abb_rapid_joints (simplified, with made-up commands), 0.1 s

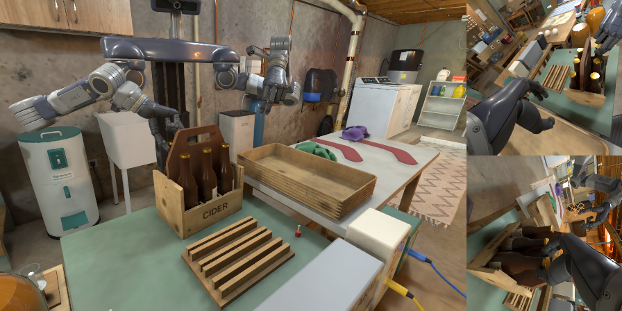R joints 77 71 -76 120 104 -68 -72, 398 -160 240, 49 14 -86, -20 98 4, 20, tips 14 27 124, 23 63 126, 6 61 125, -10 43 56, -22 42 51. L joints 55 80 -52 110 90 -91 20, 428 152 332, -10 -14 -98, -82 58 1, 45, tips 15 -17 124, 24 -76 125, 7 -77 125, -10 -40 66, -21 -39 59. Torso joints 591. Base. Camera 1034 -359 463, -78 51 -36, 53 85 3
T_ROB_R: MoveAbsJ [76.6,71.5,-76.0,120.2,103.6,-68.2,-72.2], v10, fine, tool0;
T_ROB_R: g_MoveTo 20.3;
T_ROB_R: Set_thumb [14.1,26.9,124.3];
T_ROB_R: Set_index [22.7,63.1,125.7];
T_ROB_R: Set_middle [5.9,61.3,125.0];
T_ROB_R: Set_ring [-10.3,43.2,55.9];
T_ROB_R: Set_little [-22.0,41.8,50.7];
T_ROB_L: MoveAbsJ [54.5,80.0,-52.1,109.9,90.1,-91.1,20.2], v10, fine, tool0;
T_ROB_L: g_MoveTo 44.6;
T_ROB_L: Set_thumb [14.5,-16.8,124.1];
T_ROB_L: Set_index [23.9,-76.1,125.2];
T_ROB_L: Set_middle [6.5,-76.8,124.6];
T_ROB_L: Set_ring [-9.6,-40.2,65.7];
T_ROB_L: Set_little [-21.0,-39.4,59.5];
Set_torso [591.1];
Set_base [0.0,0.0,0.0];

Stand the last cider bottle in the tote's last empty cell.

T_ROB_R: MoveAbsJ [77.3,69.7,-78.6,121.1,101.2,-67.0,-72.7], v150, fine, tool0;
T_ROB_R: g_MoveTo 5.4;
T_ROB_R: Set_thumb [16.5,52.2,116.2];
T_ROB_R: Set_index [21.1,46.9,119.8];
T_ROB_R: Set_middle [5.5,52.1,120.8];
T_ROB_R: Set_ring [-10.7,42.8,55.4];
T_ROB_R: Set_little [-21.6,41.7,50.6];
T_ROB_L: MoveAbsJ [54.7,79.9,-52.2,110.0,90.0,-91.0,20.1], v10, fine, tool0;
T_ROB_L: g_MoveTo 44.8;
T_ROB_L: Set_thumb [14.6,-16.9,124.1];
T_ROB_L: Set_index [23.8,-76.6,125.1];
T_ROB_L: Set_middle [6.5,-76.9,124.5];
T_ROB_L: Set_ring [-9.7,-40.9,65.8];
T_ROB_L: Set_little [-20.7,-39.4,59.6];
Set_base [-0.1,0.0,0.0];
